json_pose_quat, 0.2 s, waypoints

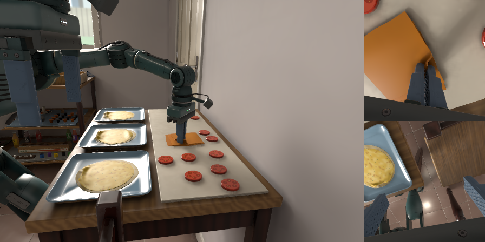R 383 -290 232, -1 0 -100, 0 -100 0, 110. L 584 78 25, 1 3 -100, -52 -85 -3, 3. Base. Camera 546 -599 310, 5 95 -31, 100 -4 3
{"right": {"position": [0.383, -0.290, 0.232], "rotation": [0.002, -1.000, 0.000, 0.004], "gripper": 0.110}, "left": {"position": [0.584, 0.078, 0.025], "rotation": [0.016, -0.963, 0.269, -0.002], "gripper": 0.003}, "base": [0.000, 0.000, 0.000]}

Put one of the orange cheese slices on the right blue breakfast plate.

{"right": {"position": [0.384, -0.290, 0.232], "rotation": [0.000, -1.000, 0.000, 0.000]}, "left": {"position": [0.586, 0.082, 0.037], "rotation": [0.015, -0.962, 0.274, -0.001], "gripper": 0.000}, "base": [0.001, 0.000, 0.000]}
